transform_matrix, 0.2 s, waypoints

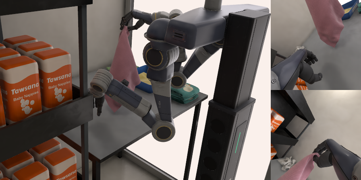R 434 53 1199, 57 42 -71, 57 42 71, 0, tips 16 45 122, 22 58 126, 4 55 125, -12 50 122, -27 52 109. L 342 286 903, 9 -5 -99, -90 43 -11, 44, tips 15 -17 124, 21 -76 125, 4 -76 125, -13 -77 122, -28 -78 110. Base. Camera -556 1014 1560, 61 -66 -44, -71 -70 6
right matrix: -0.595 0.570 0.567 0.434 0.804 0.421 0.420 0.053 0.001 0.706 -0.708 1.199; gripper: 0.000; thumb: 0.016 0.045 0.122; index: 0.022 0.058 0.126; middle: 0.004 0.055 0.125; ring: -0.012 0.050 0.122; little: -0.027 0.052 0.109
left matrix: -0.428 -0.899 0.094 0.342 -0.904 0.426 -0.048 0.286 0.003 -0.106 -0.994 0.903; gripper: 0.044; thumb: 0.015 -0.017 0.124; index: 0.021 -0.076 0.125; middle: 0.004 -0.076 0.125; ring: -0.013 -0.077 0.122; little: -0.028 -0.078 0.110
base: 0.000 0.000 0.000

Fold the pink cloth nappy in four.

right matrix: -0.663 0.526 0.533 0.407 0.749 0.463 0.474 0.060 0.002 0.714 -0.701 1.203; thumb: 0.017 0.059 0.116; index: 0.020 0.044 0.121; middle: 0.005 0.050 0.122
left matrix: -0.428 -0.899 0.095 0.341 -0.904 0.426 -0.047 0.285 0.002 -0.106 -0.994 0.904; middle: 0.004 -0.077 0.125
